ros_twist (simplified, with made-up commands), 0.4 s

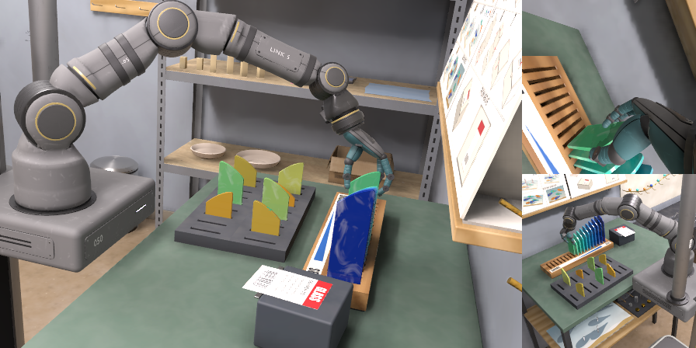R 593 242 124, -4 -26 -96, 99 14 -8, 41, tips 13 11 105, 18 56 104, 3 74 106. Base. Camera 652 -805 498, -23 91 -34, 96 27 8

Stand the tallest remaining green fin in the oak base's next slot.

twist: {linear: {x: 0.002, y: -0.001, z: -0.021}, angular: {x: 0.01, y: 0.02, z: 0.02}}
gripper: {position: 0.026}
thumb: {thumb_x: 0.000, thumb_y: 0.000, thumb_z: 0.000}
index: {index_x: 0.000, index_y: 0.000, index_z: 0.000}
middle: {middle_x: 0.000, middle_y: 0.000, middle_z: 0.000}
cmd_vel: {linear: {x: 0.000, y: 0.000}, angular: {z: 0.000}}
